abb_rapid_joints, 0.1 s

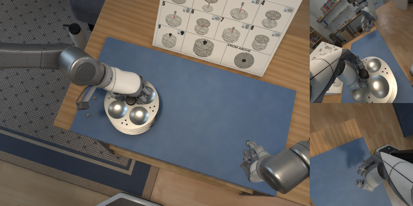R joints 74 84 -80 120 -92 65 22, 521 -279 132, 64 37 -67, -58 -34 -74, 16, tips 16 34 134, 25 67 135, 7 67 135, -11 43 71. L joints 108 63 -124 109 -36 20 128, 552 104 165, 0 0 -100, -31 95 0, 33, tips 14 -26 134, 25 -75 135, 7 -76 135, -11 -44 72. Torso joints 658. Base. Camera 314 -44 1039, 27 8 -96, 30 -95 0
T_ROB_R: MoveAbsJ [74.1,84.1,-80.5,119.8,-91.8,64.6,22.3], vmax, fine, tool0;
T_ROB_R: g_MoveTo 16.5;
T_ROB_R: Set_thumb [15.9,34.3,133.8];
T_ROB_R: Set_index [25.2,66.7,135.1];
T_ROB_R: Set_middle [7.1,67.2,135.2];
T_ROB_R: Set_ring [-10.6,43.4,71.1];
T_ROB_L: MoveAbsJ [107.7,63.0,-124.4,108.6,-35.8,20.2,128.1], vmax, fine, tool0;
T_ROB_L: g_MoveTo 33.3;
T_ROB_L: Set_thumb [14.5,-25.9,134.3];
T_ROB_L: Set_index [25.4,-75.1,135.1];
T_ROB_L: Set_middle [6.6,-75.7,135.2];
T_ROB_L: Set_ring [-10.8,-43.6,71.6];
Set_torso [658.1];
Set_base [0.0,0.0,0.0];

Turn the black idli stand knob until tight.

T_ROB_R: MoveAbsJ [74.1,84.2,-80.5,119.9,-91.8,64.6,22.4], vmax, fine, tool0;
T_ROB_R: g_MoveTo 16.6;
T_ROB_R: Set_thumb [15.5,34.2,133.8];
T_ROB_R: Set_index [25.0,66.8,134.4];
T_ROB_R: Set_middle [7.2,67.2,135.3];
T_ROB_R: Set_ring [-10.6,43.5,71.6];
T_ROB_L: MoveAbsJ [107.8,63.0,-124.4,108.8,-35.9,20.1,128.1], vmax, fine, tool0;
T_ROB_L: g_MoveTo 26.0;
T_ROB_L: Set_thumb [15.5,-31.0,134.3];
T_ROB_L: Set_index [25.5,-71.1,135.1];
T_ROB_L: Set_middle [6.6,-70.7,135.2];
T_ROB_L: Set_ring [-10.8,-43.6,71.7];
